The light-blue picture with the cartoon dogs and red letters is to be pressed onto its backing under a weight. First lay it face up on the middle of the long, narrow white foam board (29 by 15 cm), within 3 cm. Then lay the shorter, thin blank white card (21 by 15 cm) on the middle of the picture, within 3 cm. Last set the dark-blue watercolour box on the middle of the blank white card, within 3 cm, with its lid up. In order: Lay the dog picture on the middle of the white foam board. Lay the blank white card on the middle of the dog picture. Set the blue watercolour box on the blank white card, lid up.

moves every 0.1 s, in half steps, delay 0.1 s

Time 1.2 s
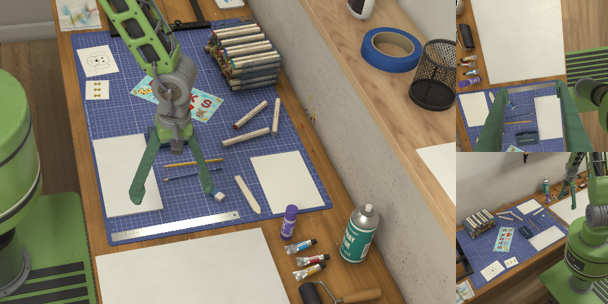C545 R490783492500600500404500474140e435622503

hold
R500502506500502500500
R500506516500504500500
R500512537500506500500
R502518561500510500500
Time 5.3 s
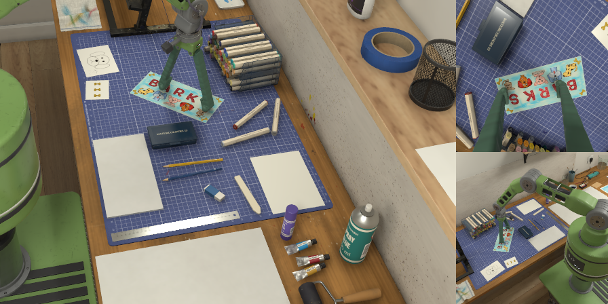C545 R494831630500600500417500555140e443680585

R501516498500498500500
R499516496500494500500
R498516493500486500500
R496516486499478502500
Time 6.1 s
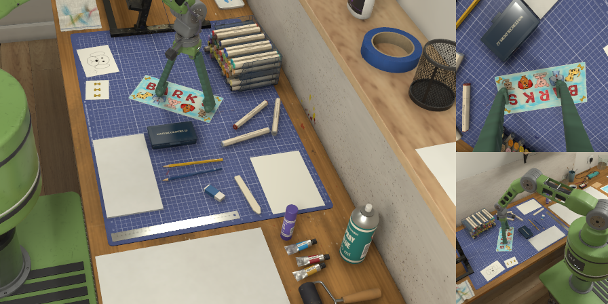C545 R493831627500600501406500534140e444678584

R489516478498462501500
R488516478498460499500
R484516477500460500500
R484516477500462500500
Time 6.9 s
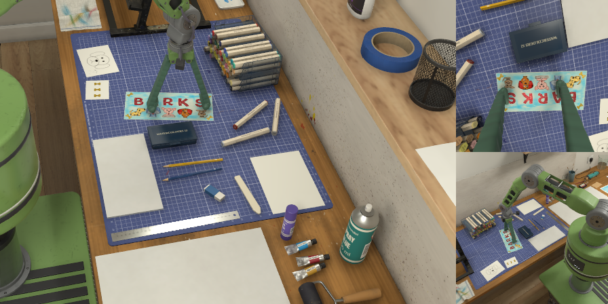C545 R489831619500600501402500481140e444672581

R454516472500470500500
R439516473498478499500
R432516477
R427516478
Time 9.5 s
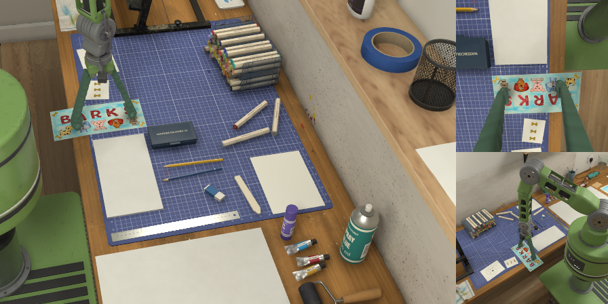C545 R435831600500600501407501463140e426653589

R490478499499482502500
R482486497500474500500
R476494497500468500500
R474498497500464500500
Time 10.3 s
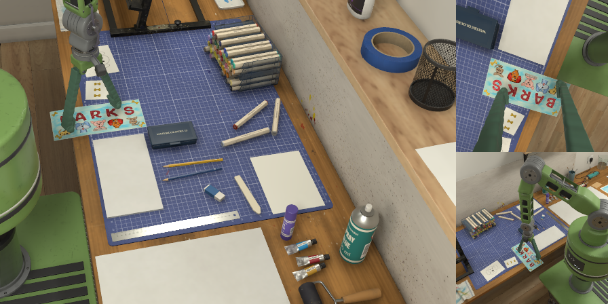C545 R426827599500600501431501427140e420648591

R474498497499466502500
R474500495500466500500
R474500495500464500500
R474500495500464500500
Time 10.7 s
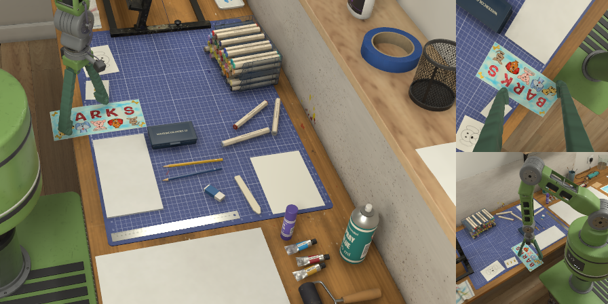C545 R421827598500600500451500413140e417648592

R474500495500464500500
R474498495500464500500
R474498495500464500500
R474500495500466500500
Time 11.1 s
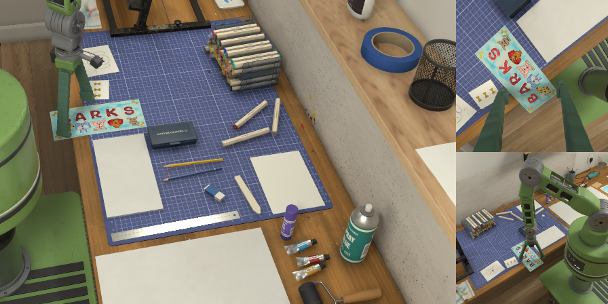C545 R416826598500600500477500403140e414647594

R474500495500466500500
R474498497500464500500
R476498497500464500500
R478498496500470500500
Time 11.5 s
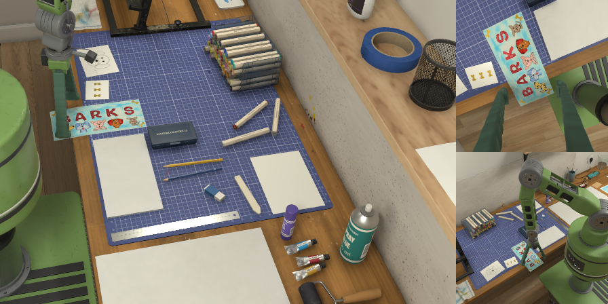C545 R410826597500600500505500400140e410647596

R482498497500474500500
R488500499500482500500
R492500500500490500500
R496500499
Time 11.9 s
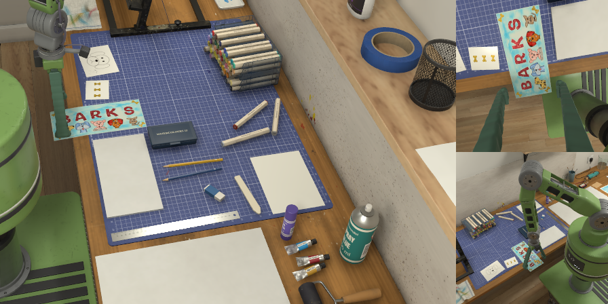C545 R406826596500600500525500403140e406646597

hold
R500500500499500502500
R500500500
hold
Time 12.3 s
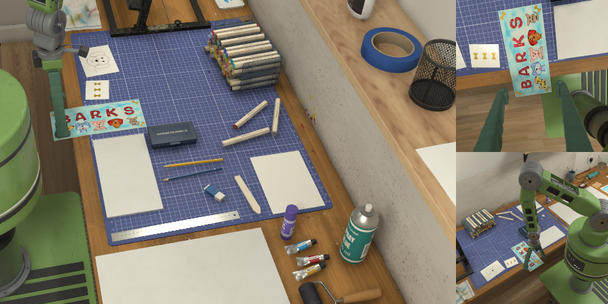C545 R405826596500600500526500403140e406646597

hold
R498508499501498498500
R498516499
R498522499500498500500
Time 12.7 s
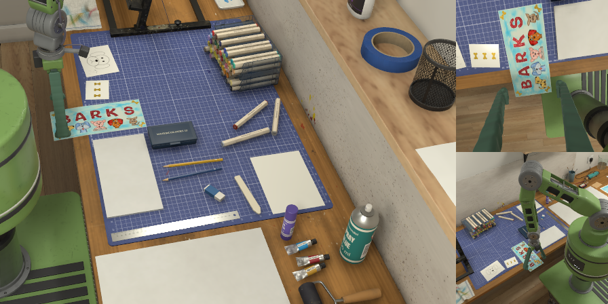C545 R405826596500600500527500404140e406647598

R498528499500498500500
R500526500
R498518499
R501508498
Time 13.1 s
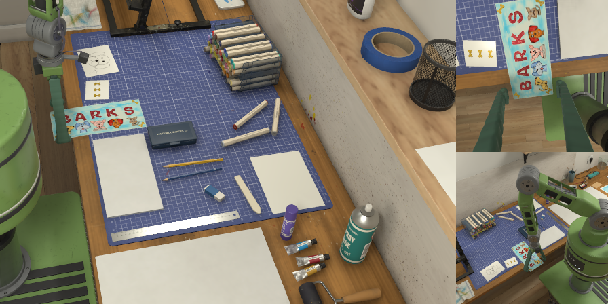C545 R405832596500600500528500404140e407653601

hold
R500500500
R498500499500500500472
hold
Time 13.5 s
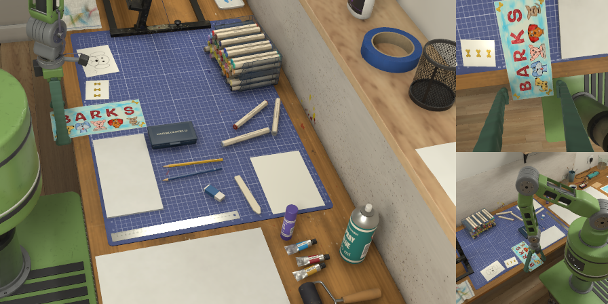C545 R405833596500600500528500404140e408654601

R500500500
hold
hold
hold
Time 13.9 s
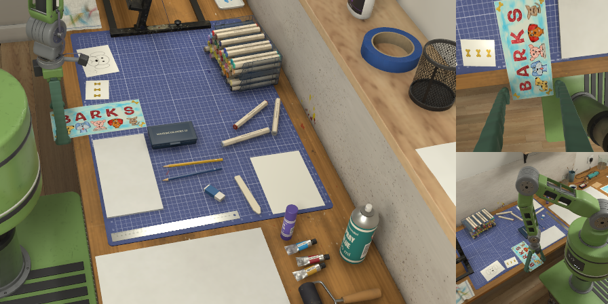C545 R405833596500600500528500404130e407654601

hold
hold
hold
hold
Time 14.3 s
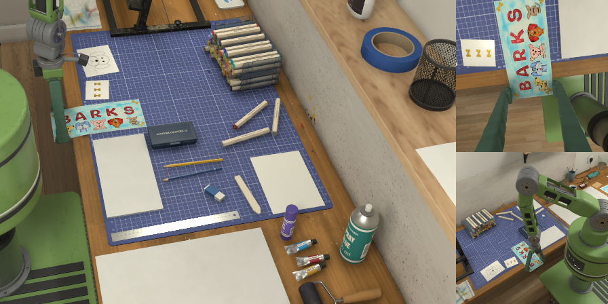C545 R405833596500600500528500404119e408654601

R500498500500500500490
R500494500
R500486500
R500472500
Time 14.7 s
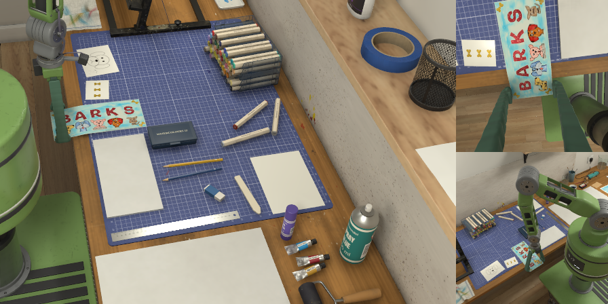C545 R405832596500600500528500404119e407653601

R500458500
R500454500
R500456500
R500468500
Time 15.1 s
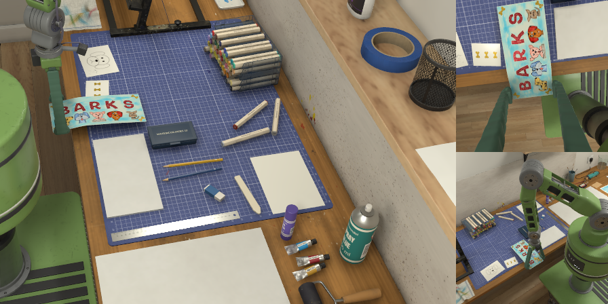C545 R405823596500600501528500404119e405645597

R500480500
hold
hold
R500500500
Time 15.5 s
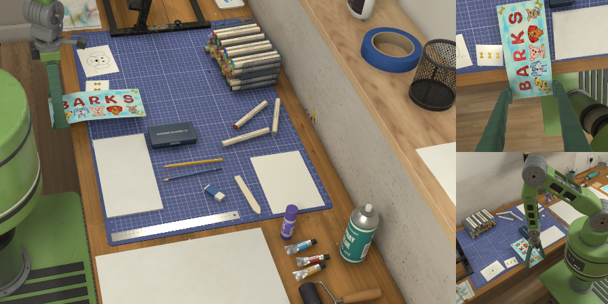C545 R405819596500600500528500404119e404640594

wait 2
R504500499500504500500
R509500496500510500500
R517500492500518500500
R524500488500524500500
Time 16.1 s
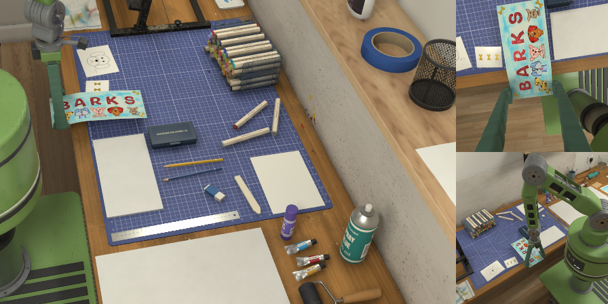C545 R406819595500600500523500403119e406640593

R531500486500532500500
R534500483500536500500
R534500483499536498500
R534500483499536498500
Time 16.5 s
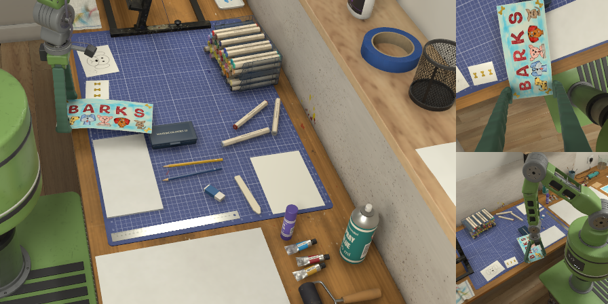C545 R412819592500600500501500400119e411640590

R534500483500538500500
R536502483500538500500
R536502483500538500500
R533500484501538498500
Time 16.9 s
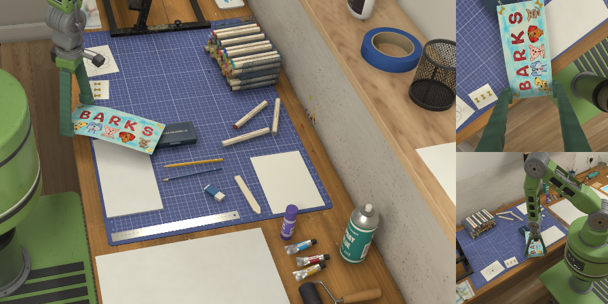C545 R420819588500600500472500404119e418640585

R534500483501536498500
R534500483500536500500
R534502483500538500500
R534502483500538500500
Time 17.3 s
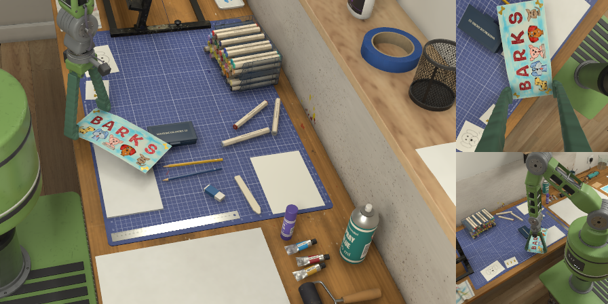C545 R428819585500600500446500416119e424640580

R534500483500538500500
R534500483500538500500
R533502480500536500500
R533502480501536498500
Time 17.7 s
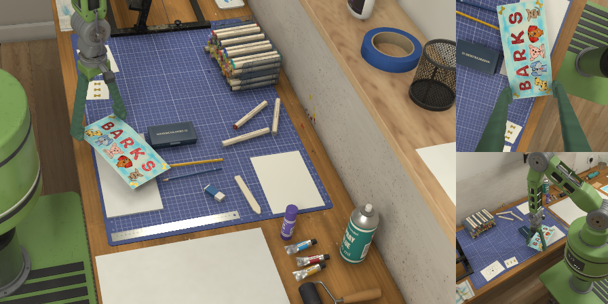C545 R436818581500600500424500436119e429640575

R534502483501538498500
R532504482498536499500
R530514481498534499500
R527522485498530499500
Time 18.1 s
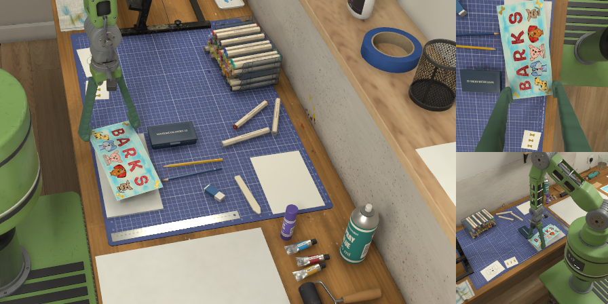C545 R444819577500600501409500460119e435640569

R513534491498516499500
R503542497499506498500
R500536500
R500524500
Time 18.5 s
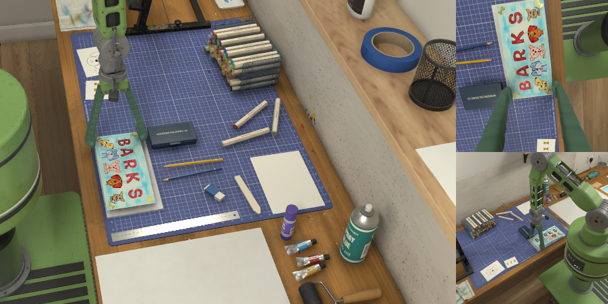C545 R448826575500600500404500473119e440647569

hold
R502502501
hold
hold
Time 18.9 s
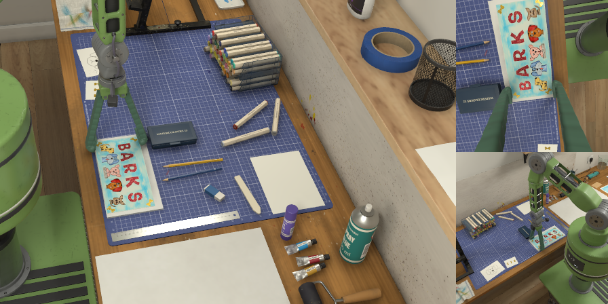C545 R448829575501600500404501473119e441650571

R500500500499500502513
hold
hold
hold
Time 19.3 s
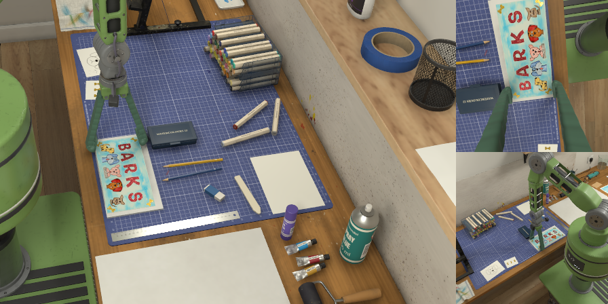C545 R448829575500600500404500473122e441650571

hold
hold
R500498500
R500490500
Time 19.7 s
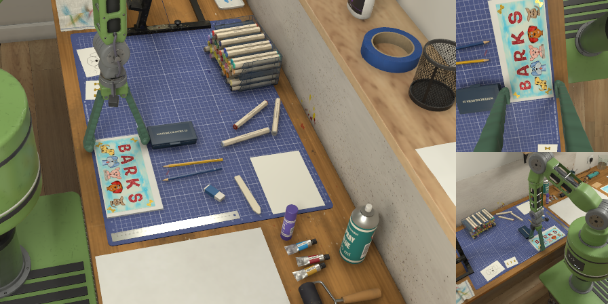C545 R448829575500600500404500473132e441650570

R502478499501500498504
R514462496503506497500
R530454490504514495508
R553462482507522490500
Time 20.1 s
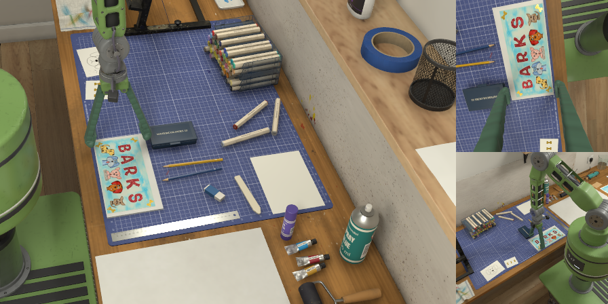C545 R451821574503600502402503479132e439643566

R569474476510528486500
R576480474512530487500
R577482472513532485500
R578482472513532485500
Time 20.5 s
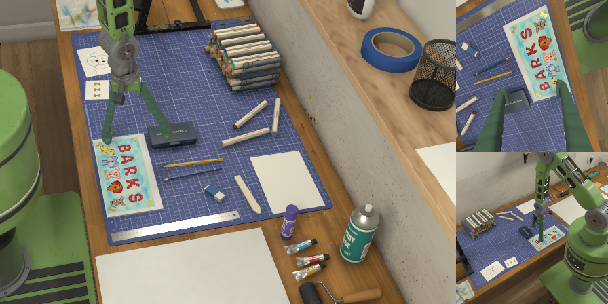C545 R466817569512599507401512498140e441640558

R578482472513530485500
R581486471514530485500
R583488471515530483500
R582490473515530483500
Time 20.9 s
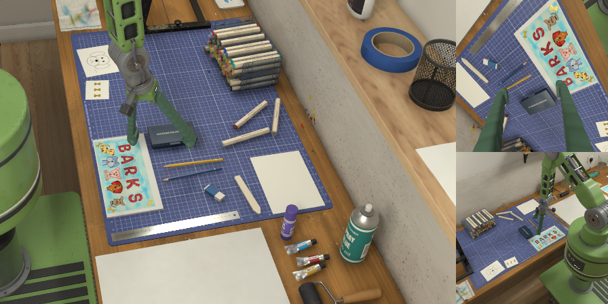C545 R483813563525596514405521524140e446639547

R580492473516530486500
R581496471518530486500
R583500471520528487500
R581504471522526488500
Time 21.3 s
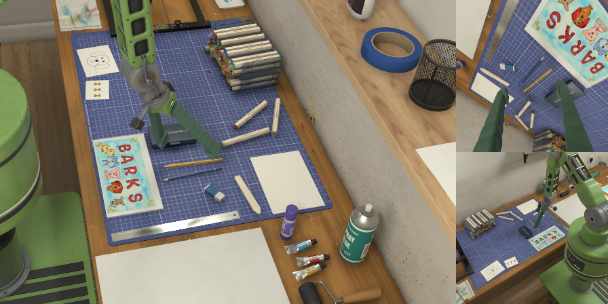C545 R501812557538590519416525548140e451642538

R581508471524526490500
R583510471526526491500
R582512473526526489500
R580514473526524491500
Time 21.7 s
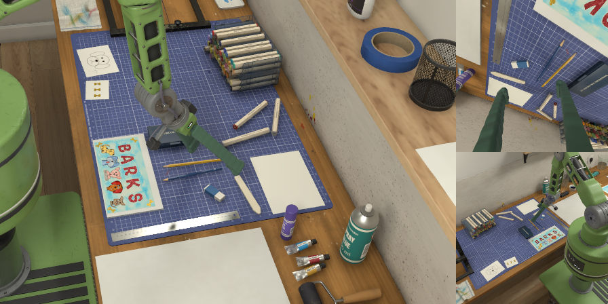C545 R522814550550582527431519570140e459652525

R580516473527522491500
R581520471531520492500
R578522472531518492500
R572520474529514492500
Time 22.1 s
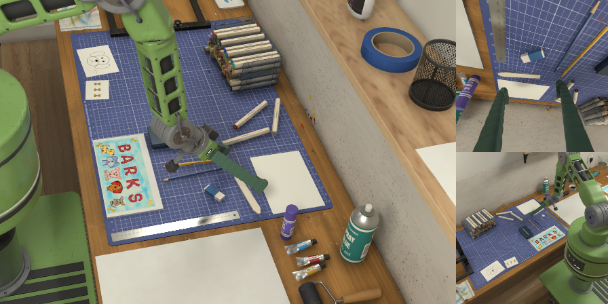C545 R538818544558574535442506582140e464662517

R562516480525512492500
R544512485516508494500
R526508491509504496500
R511502497505502497500
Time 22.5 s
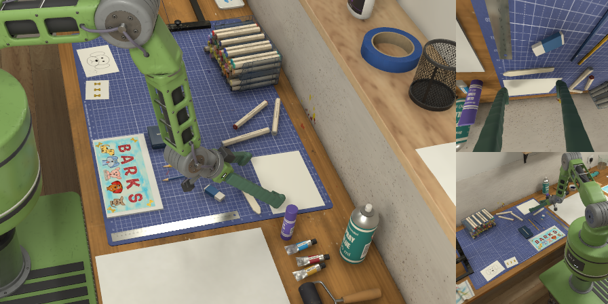C545 R550821540563565542449495586140e467675509

R502500499
hold
hold
hold
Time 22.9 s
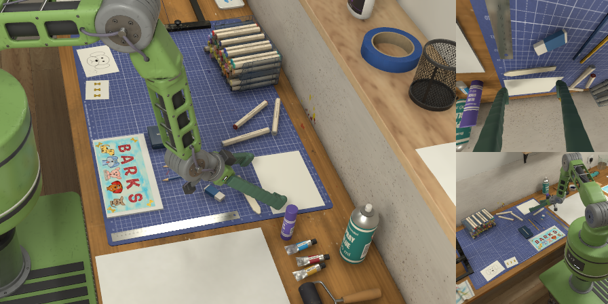C545 R551821540564564542449494586140e468677508

R501510502
R501520504
R501526504
R499524504
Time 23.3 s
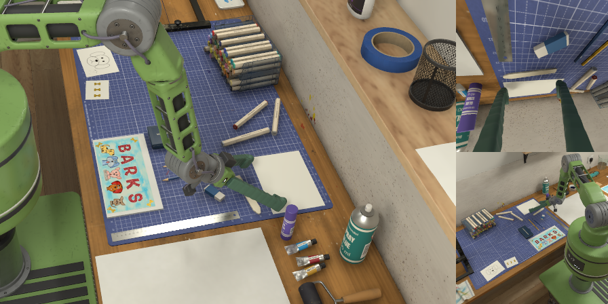C545 R551824541564564542449494586140e468679508

R500516500
R501510496
R501506488
R504506478
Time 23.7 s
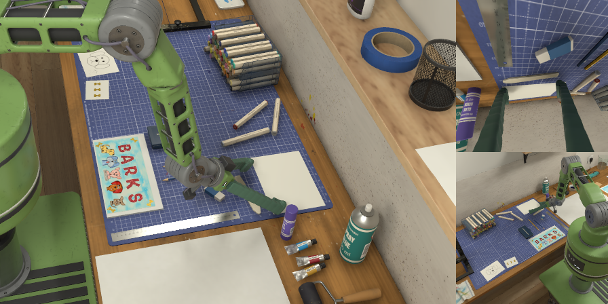C545 R551827540564564542449494586140e469682508

R505504476
R503506480
R503508488
R501512496
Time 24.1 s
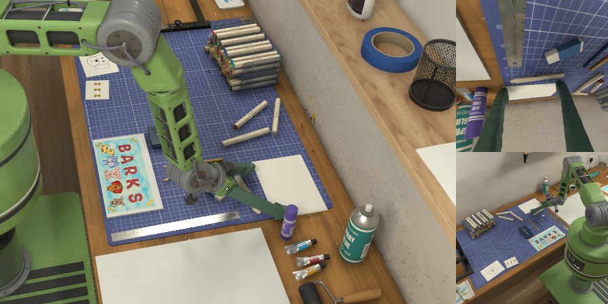C545 R552827536564564542449495586140e469683505

hold
hold
hold
R503508503503508503500
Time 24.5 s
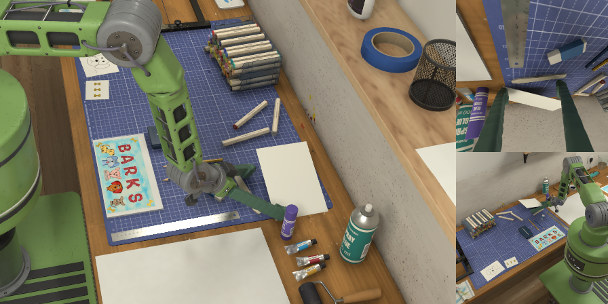C545 R552828536565564541449496586140e469683505

R509508505503516503500
R514508508503524503500
R517506507503530503488
R517506507504528501500
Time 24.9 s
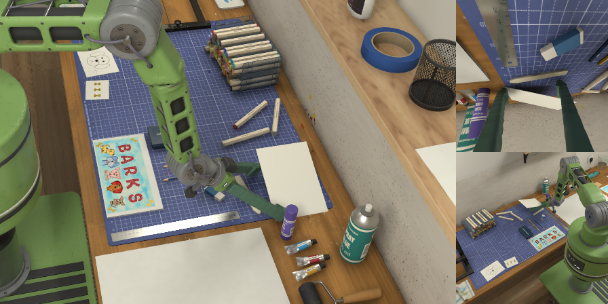C545 R555828536570564531462496592140e469683510

R513506506506522502477
R507506498506512502500
R502506494503502503490
R498506493503500503490
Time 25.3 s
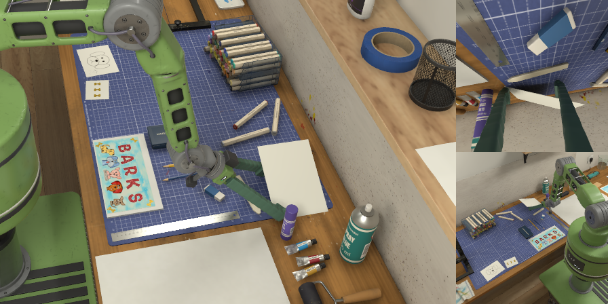C545 R558828535574564521475496597124e469682517

R498506493504500501490
R498508493504498501490
R499506489506500502490
R499506487506500502468
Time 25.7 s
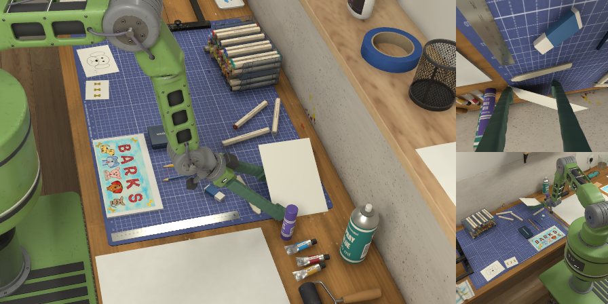C545 R558827533574564522475496597109e469682516

R499508487504500501463
R500508485
R499508487503500503462
R499508489
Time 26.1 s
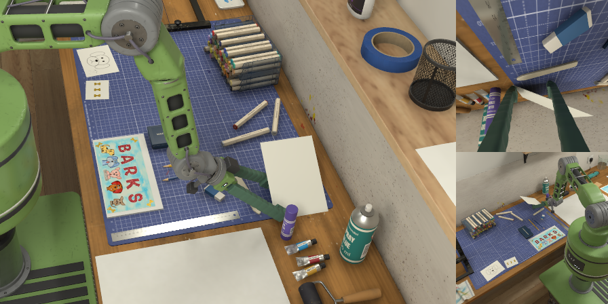C545 R559827530574564522475495597084e469682513

R498508491503498503490
R498510491502498501490
R498510491502500501490
R498510491503500503490
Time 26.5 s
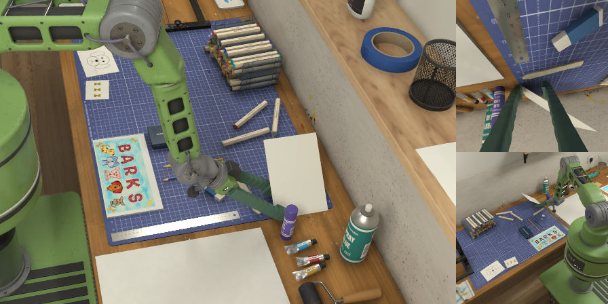C545 R559827527574564522475496597058e469682510

R500510485503500503490
R501506482504500501463
R503508482502500501460
R503508480502500501460
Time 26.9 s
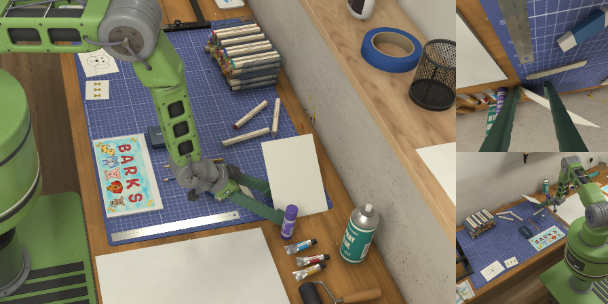C545 R559827524573564523474495597065e469682508

R502508484
R502508492
hold
R498508506501500502474
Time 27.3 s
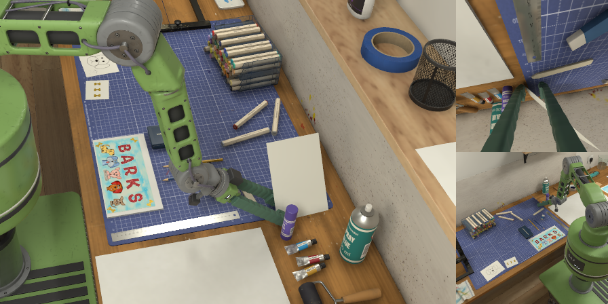C545 R560827521573564523474495597033e469683506

R500502500500500500500
hold
R501502498
hold
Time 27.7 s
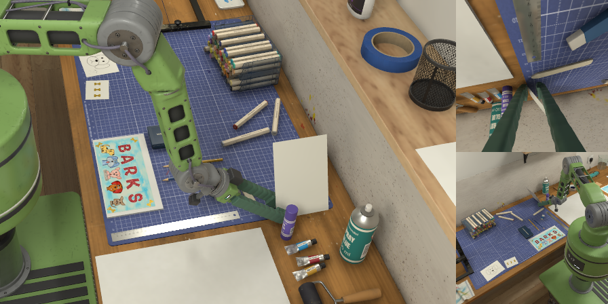C545 R560827521574564523474495597022e469683506

hold
R501506498
R500512494501500502500
R501512488
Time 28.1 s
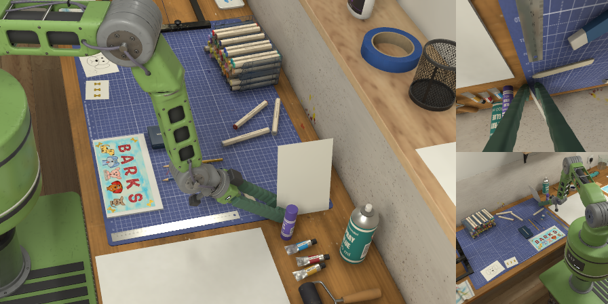C545 R560827521574564523474494596015e469683505

R503512482499500502492
R502512484498500501484
hold
hold
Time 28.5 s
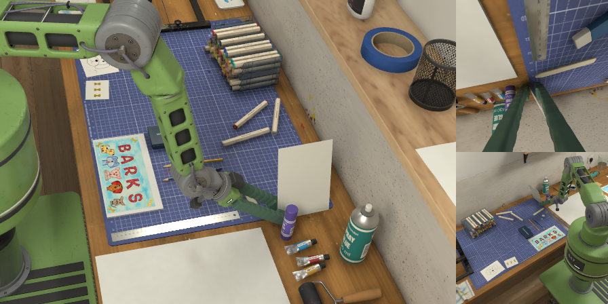C545 R561827519573564524474493596015e469683503

hold
R502502501500500500500
R502502501
hold
